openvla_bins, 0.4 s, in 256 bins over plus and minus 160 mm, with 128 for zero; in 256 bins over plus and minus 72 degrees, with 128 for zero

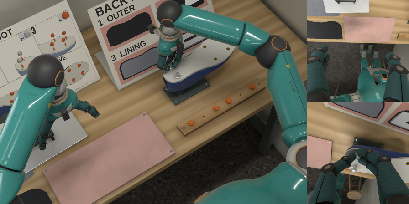R 52 -118 1515, 3 52 85, 64 -67 38, 3, tips 0 -13 145, 12 6 146, -12 8 146. L -208 62 1177, 4 52 85, 86 -46 24, 126, tips 0 75 145, 12 -74 147, -12 -74 147. Base. Camera 1386, -4 -52 -85

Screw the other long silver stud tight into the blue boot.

128 128 127 128 128 128 42 128 119 129 128 141 130 128 140 130 128 128 128 128 128 128 255 128 128 128 128 128 128 128 128 128 128 128 128
